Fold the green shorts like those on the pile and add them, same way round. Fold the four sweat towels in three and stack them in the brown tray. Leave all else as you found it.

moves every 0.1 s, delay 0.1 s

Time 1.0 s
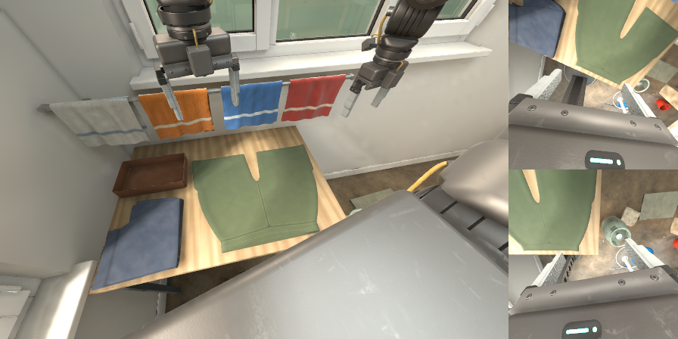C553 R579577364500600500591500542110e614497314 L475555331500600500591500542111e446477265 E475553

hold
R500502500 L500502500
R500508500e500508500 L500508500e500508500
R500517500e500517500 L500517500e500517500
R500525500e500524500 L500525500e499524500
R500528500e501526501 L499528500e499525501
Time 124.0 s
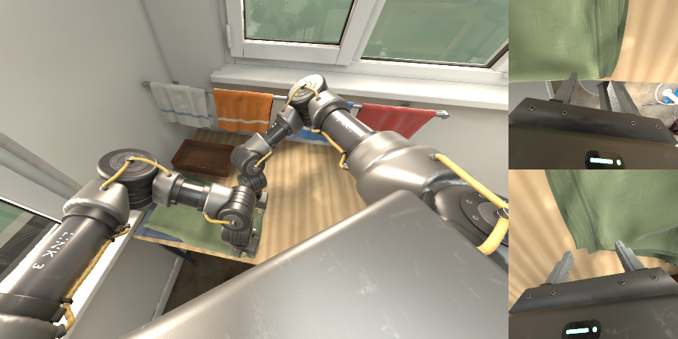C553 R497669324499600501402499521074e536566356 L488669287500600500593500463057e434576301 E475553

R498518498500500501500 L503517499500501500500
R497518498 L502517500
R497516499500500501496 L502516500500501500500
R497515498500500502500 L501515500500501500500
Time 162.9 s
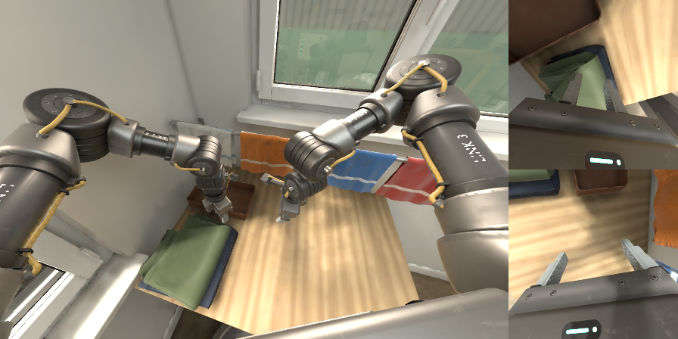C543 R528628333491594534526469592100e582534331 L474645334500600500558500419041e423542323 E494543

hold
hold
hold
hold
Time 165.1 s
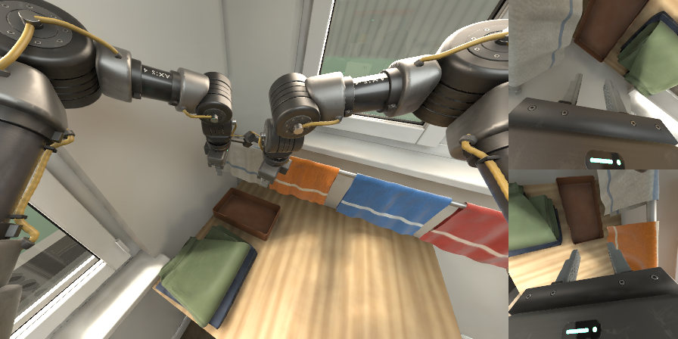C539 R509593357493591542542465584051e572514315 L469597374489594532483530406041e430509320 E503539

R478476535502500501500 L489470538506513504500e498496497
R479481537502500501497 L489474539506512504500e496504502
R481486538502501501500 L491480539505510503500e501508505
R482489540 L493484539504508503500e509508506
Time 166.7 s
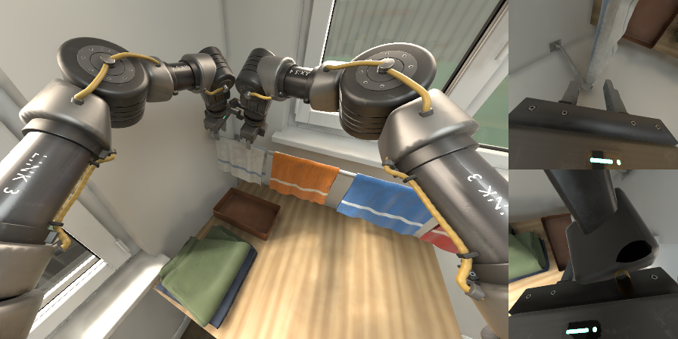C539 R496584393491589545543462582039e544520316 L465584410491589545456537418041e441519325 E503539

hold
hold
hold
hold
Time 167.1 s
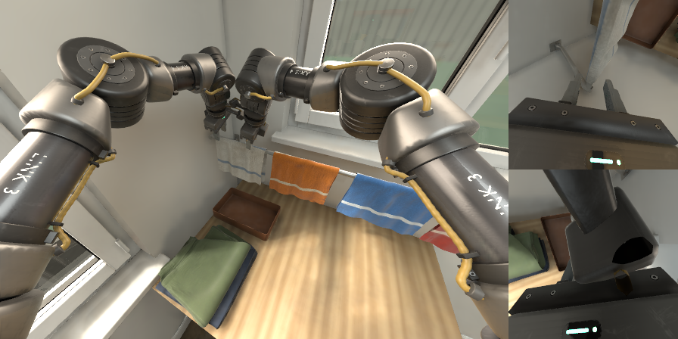C539 R496584393491589545543462582039e544520316 L465584410491589545456537418041e441519325 E503539

hold
R501500501
hold
R500500500
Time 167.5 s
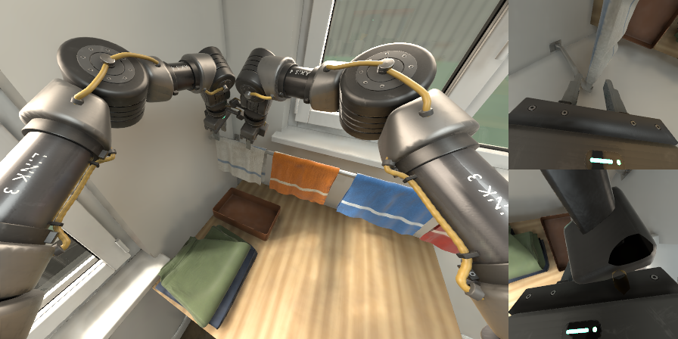C539 R497584394491589545543462582039e544520316 L465584410491589545456537418041e441519325 E503539

hold
hold
R501504502 L501505502
R502508503 L501510503
R502512504500501501500 L502514504
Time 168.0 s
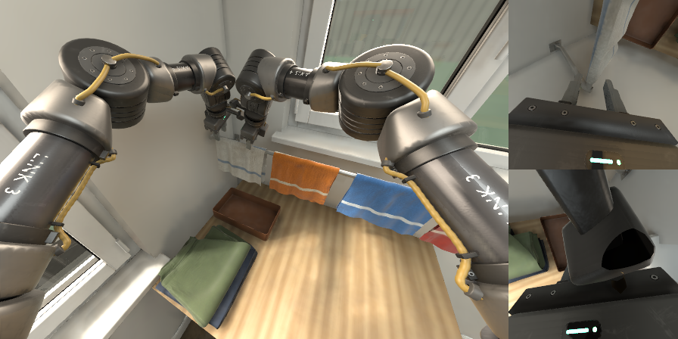C539 R497585394491589545543462582039e544521316 L465585411491589545457537418041e441519325 E503539

R503513505 L502514504
R502514505 L503515504
R503513504 L502514504
R502512504 L502514503
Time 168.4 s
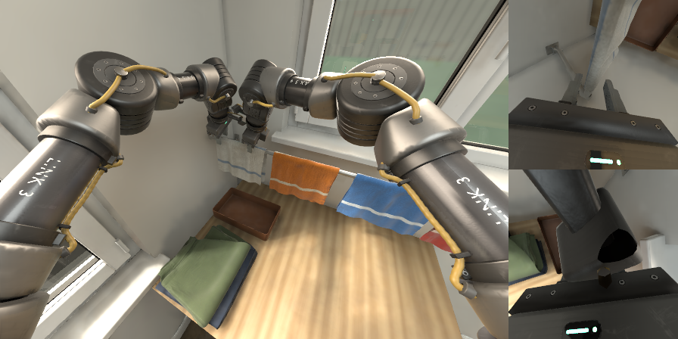C539 R498591396491589545544463582039e545524318 L466591412491589545456537418041e442523326 E503539

R502511504 L501511502
R501507502 L501507501
hold
hold
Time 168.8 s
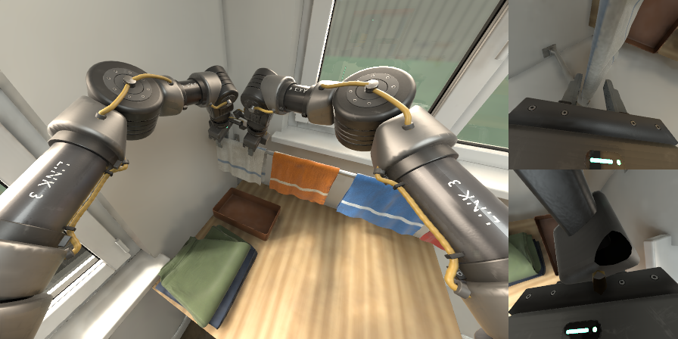C539 R498594397491589545544463582039e545527319 L466595413491589545456537418041e443526327 E503539

hold
hold
R500500500
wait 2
R500500499 L500500499
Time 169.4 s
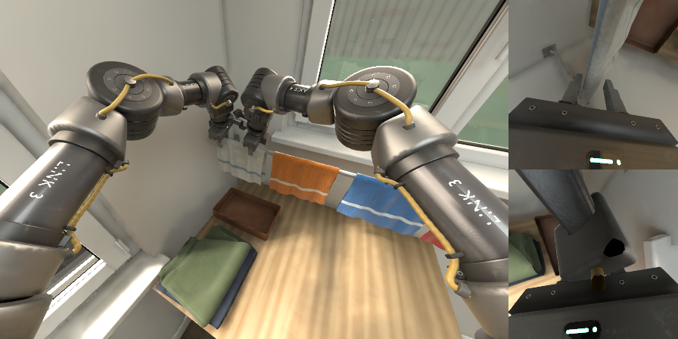C539 R498594397491589545544463582039e545527319 L466595413491589545456537418041e443527327 E503539

R499501498
R499501498 L499500498
R499501498
R499500498 L499501499
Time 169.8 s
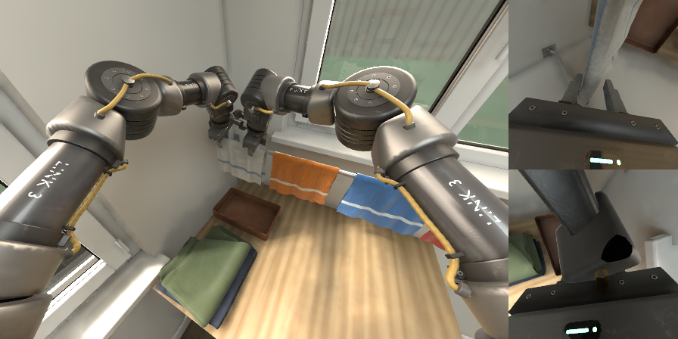C539 R498595397491589545544463582039e545527319 L466595413491589545457537418041e443526327 E503539

R499500498 L500501499
R500501498
R500503499 L500502499
R500505500 L500504500
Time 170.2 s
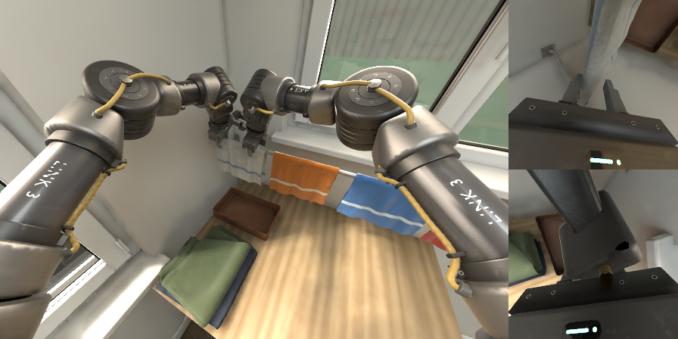C539 R498595396491589545544463582039e545527319 L466595412491589545457537418041e442526327 E503539

R500507501 L500506500
R501507501 L501506501
R501507501 L501506501
R501507500 L501506500
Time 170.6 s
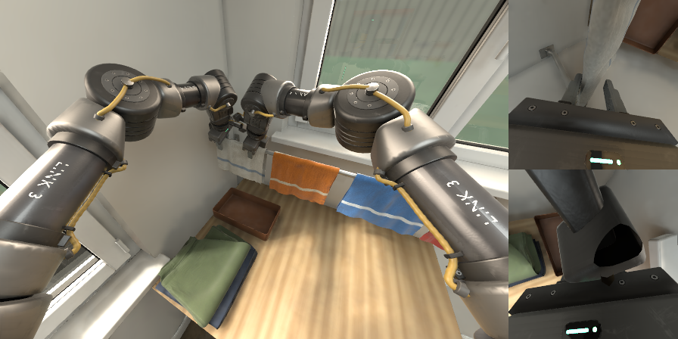C539 R498597396491589546544463582039e546528319 L466597413491589545457537418041e442527328 E503539

R500507500 L500505500
R500507501 L500505501
R500507501 L500506501
R500507501 L500506501
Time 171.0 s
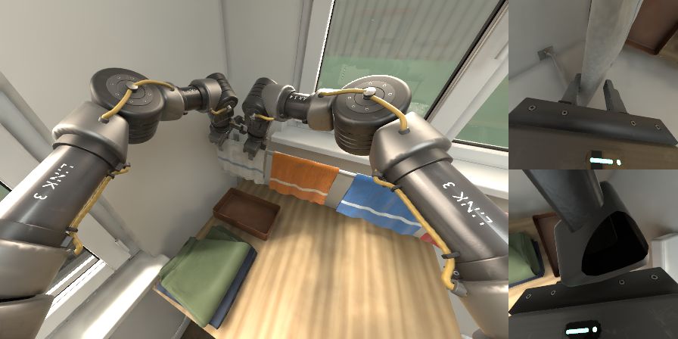C539 R498600397491589546544463582039e546530320 L466600413491589545456537418041e442529328 E503539

R500507500 L500506501
R500507500 L500505501
L500504500
hold
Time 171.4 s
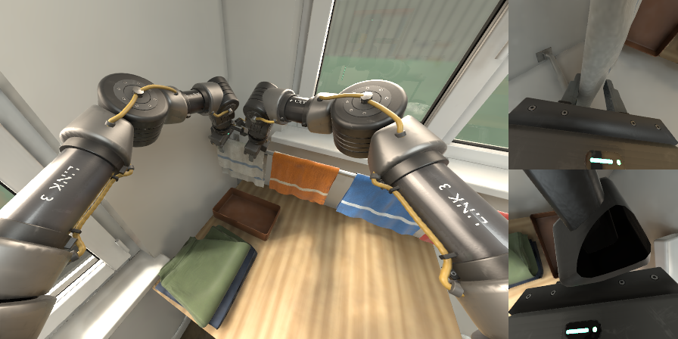C539 R499603398491589545544463582039e546532320 L467602414491589545456537418041e443531329 E503539

R498500499
hold
hold
hold
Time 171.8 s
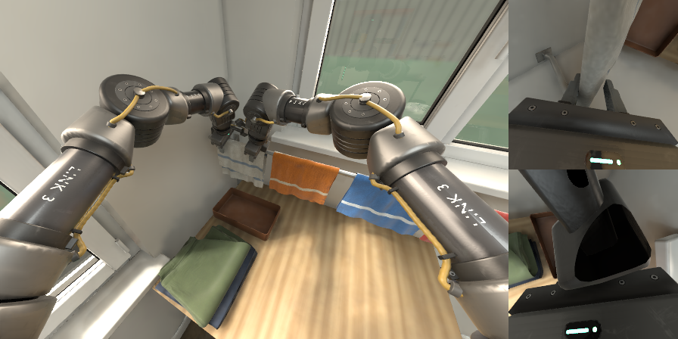C539 R499603398491589545544463582039e546532320 L467602414491589545457537418041e444531329 E503539

hold
hold
hold
hold
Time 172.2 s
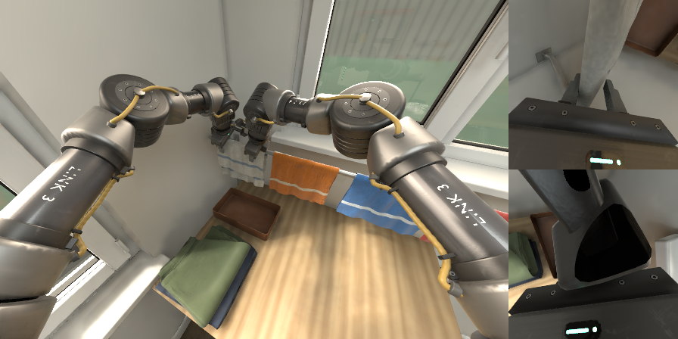C539 R499603398491589545544463582039e546532320 L467602414491589545457537418041e444531329 E503539

hold
hold
hold
hold
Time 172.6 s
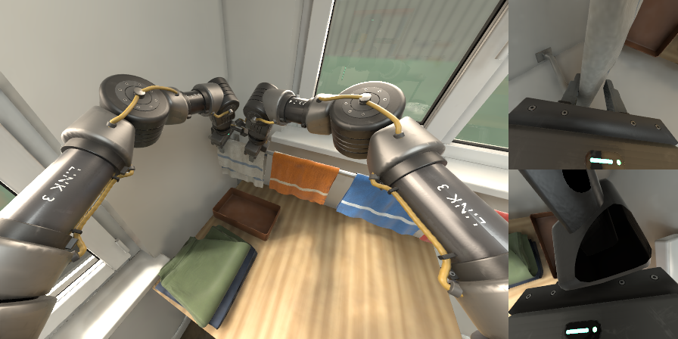C539 R499603398491589545544463582039e546532320 L467602414491589545457537418041e444531329 E503539

hold
R500499499 L501499500
R504497502 L505497502
R508495505 L508495504
R512494507 L511495506
R510496506 L509496505
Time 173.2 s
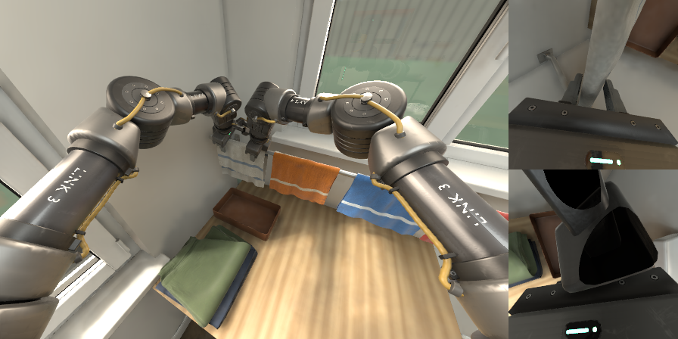C539 R501602399491589545544463582039e547532321 L469601415491589545457537418041e447532329 E503539

R506498504 L506498504
L501498502
R500499501 L499499501
R500498501 L500498500
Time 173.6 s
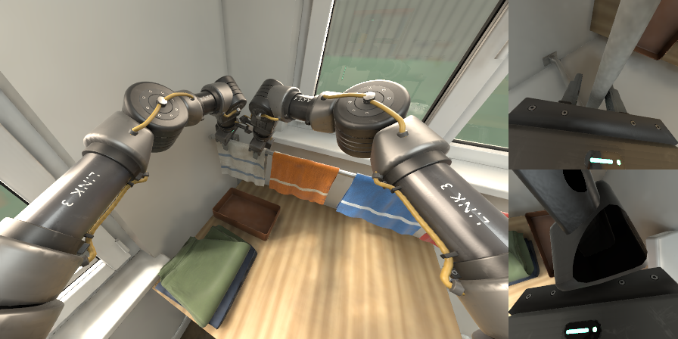C539 R503601401491589545544463582039e547532321 L471600416491589545456537418041e452534328 E503539

R500496500 L500496500
R500494499 L501495500
R500493499 L500494500
R500492499 L500494499
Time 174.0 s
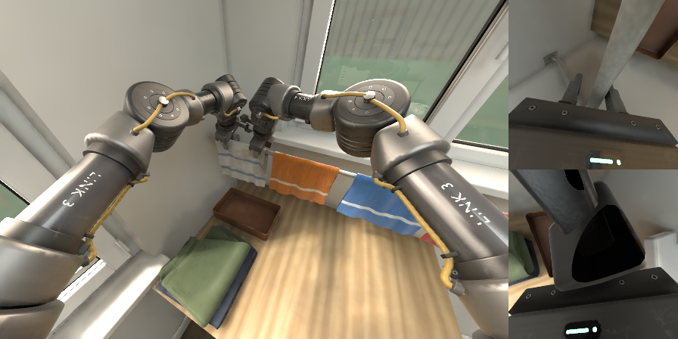C539 R503600401491589545544463582039e547531321 L471599417491589545456537418041e452534328 E503539

R500492499 L499493499
R500493499 L500494499
R500493499 L500494500
R500493499 L501495500
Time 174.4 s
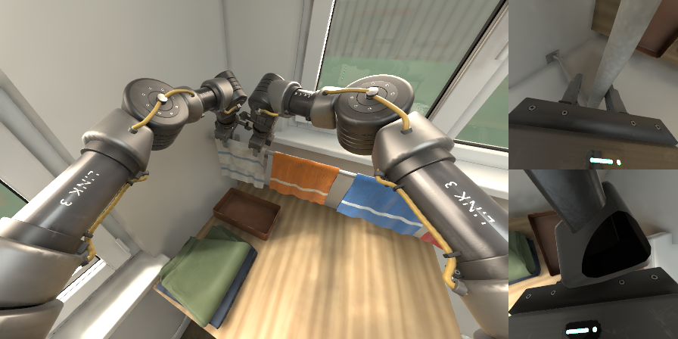C539 R503597400491589545544463582039e547530320 L471597417491589545457537418041e453532328 E503539

R500493499 L500494500
R500493499 L500494499
R500493499 L501494499
R501494499 L501495500
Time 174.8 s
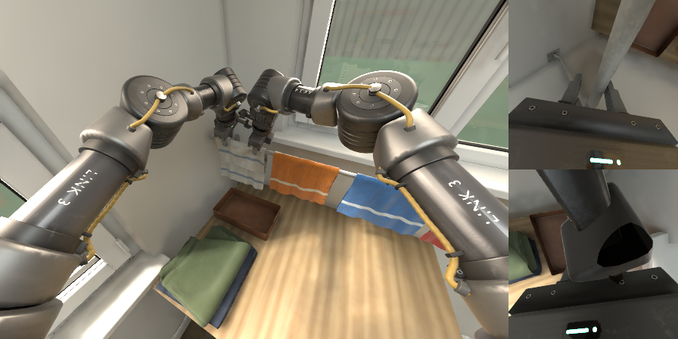C539 R502595399491589545544463582039e547528320 L470595416491589545457537418041e453531328 E503539

R501497500
hold
hold
hold
